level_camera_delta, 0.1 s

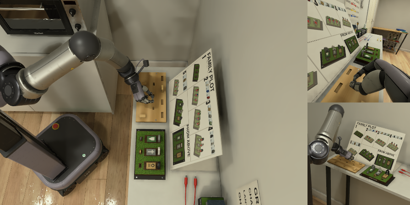R -7 1000 507, 65 76 0, -3 3 -100, 3, tips 12 28 104, 13 48 105, 6 37 55, -8 34 50. Base. Camera 1065, 0 90 44, 100 0 0

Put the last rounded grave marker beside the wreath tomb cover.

R488491430504502508497t501512496i502490496m500500498r500500499 B500500500
